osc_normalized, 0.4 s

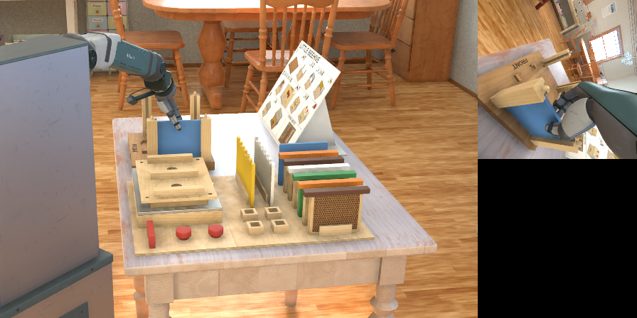R 254 -794 138, -30 -28 -91, 68 -74 0, 17, tips 15 31 124, 24 63 125, 6 64 125. Base. Camera -1011 681 804, 54 -76 -37, -81 -59 2

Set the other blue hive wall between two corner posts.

[0.000, -0.001, 0.121, 0.000, 0.000, 0.000, 0.61, 0.000, 0.000, 0.000, 0.000, 0.000, 0.000, 0.000, 0.000, 0.000, 0.000, 0.000, 0.000]
